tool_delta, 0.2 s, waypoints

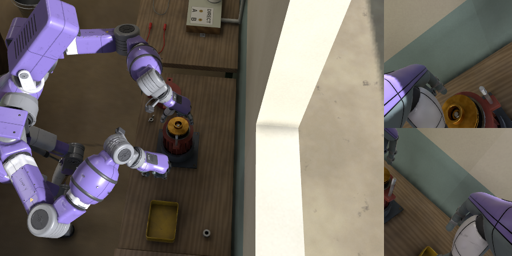R -60 1408 720, 0 100 0, 99 0 10, 28, tips 15 17 124, 16 76 126, 6 43 74, -10 40 66. L 4 1449 947, -8 100 1, -100 -8 2, 61, tips 15 5 124, 16 -98 126, 6 -43 71, -10 -40 64. Base. Camera 2404, 3 84 54, 100 -4 0

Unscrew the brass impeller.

R501501500500500500501t500499500i500500500m500500500r500500500 L498509490471496520499t500501500i499500499m500500503r500499502 B500500500
